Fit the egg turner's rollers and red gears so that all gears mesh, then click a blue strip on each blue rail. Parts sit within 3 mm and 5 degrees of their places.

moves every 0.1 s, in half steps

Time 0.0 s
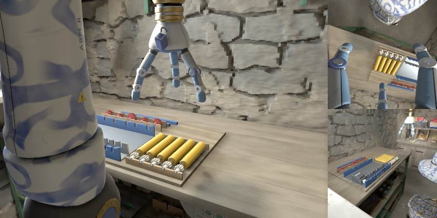C519 R501535392499600500425500566142t500418647i571541647m429541647e470467317

hold
B501503501
B503509503
R499500502 B505519507
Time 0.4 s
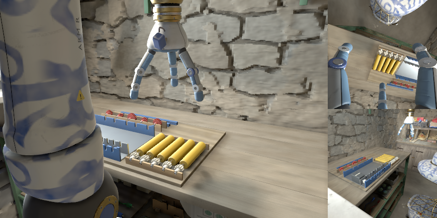C519 R499535395499600500424499565142t500418647i571541647m429541647e469467319

B508528510
B510537513
B512544515
B513549517
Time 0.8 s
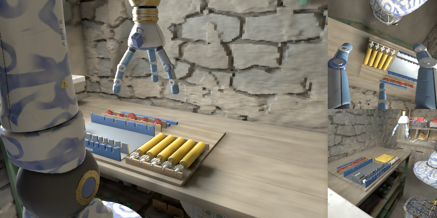C519 R485535411499600500422499562142t500418647i571541647m429541647e459467333

B514553519
B515557520
B515559520
B515558520
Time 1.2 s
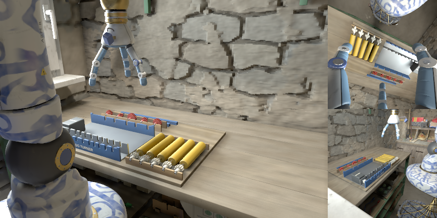C519 R464535434499600500418500557142t500418647i571541647m429541647e443467354

B515556520
B514552519
B513547516
B511541514
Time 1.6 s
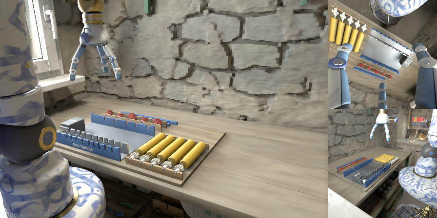C519 R444535454500600500415500553142t500418647i571541647m429541647e427467373

B509534512
B507525509
B505516506
hold
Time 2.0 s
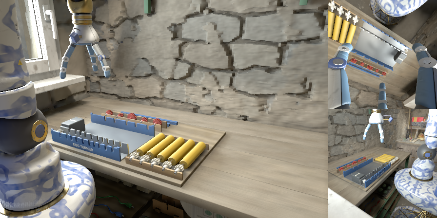C519 R435535462500600500414500551142t500418647i571541647m429541647e418467382

hold
hold
hold
hold
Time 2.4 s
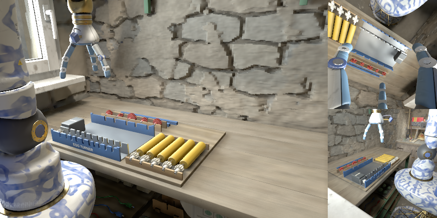C519 R435535462499600500414500551142t500418647i571541647m429541647e418467382

hold
R519514512500504500500t500502500i498499500m502499500
R536532525500510500500t500508500i493496500m507496500
R552546537500514500500t500512500i490494500m510494500
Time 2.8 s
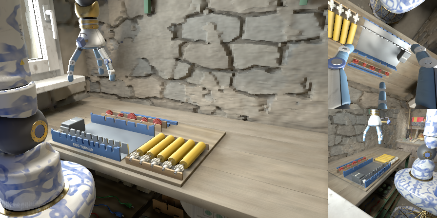C519 R440540465499600500416499555136t500424647i566538647m434538647e419467386

R562554544500516500500t500511500i491495500m509495500
R567560547500518500500t500508500i491495500m509495500
R569560548501518498500t500506500i491495500m509495500
R569558548501520498500t500505500i491495500m509495500
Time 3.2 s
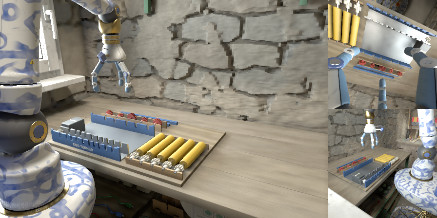C519 R455553476499600499425500566110t500435647i554531647m446531647e426470400

R569558548501520498500t500505500i491495500m509495500
R569560548501518498500t500507500i491495500m509495500
R569560548501518498500t500508500i491494500m509495500
R569560548501518498500t500508500i490494500m510494500
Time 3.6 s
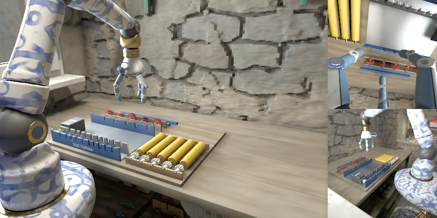C519 R470566486499600499435500576088t500444647i543525647m457525647e434477416

R569560548501518498500t500508500i490494500m510494500
R569558548501520498500t500508500i489494500m510494500
R569558548501520498500t500508500i491495500m509494500
R561554543501516498500t500510499i495497499m505497499
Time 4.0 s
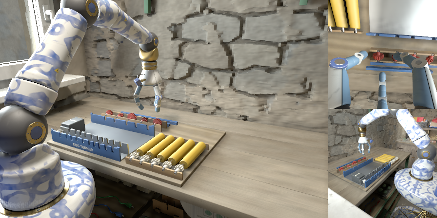C519 R483577496499600498445501583066t500453647i532519647m467519647e444488431

R550548534501514498500t500512499i497498499m504498499
R529538521503508499500t500503499i494497498m506497498
R512528510t500514496i479488492m521488492
R503514502t500503501i500500501m500500501
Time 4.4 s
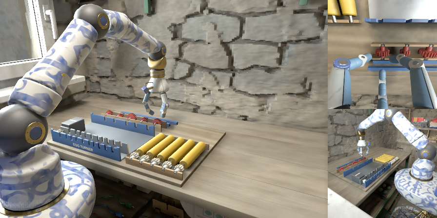C519 R491587501499600499450500587035t500467644i519511643m481511643e449497437

Rt500502501
R500500500t500498502
hold
Ri502501500m498501500
hold
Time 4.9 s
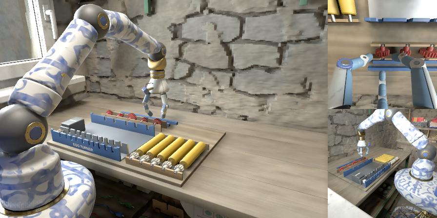C519 R491587501499600499450500587050t500466647i528516647m472516647e449497437

hold
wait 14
R500520500
R500540500500502500500
R500542500
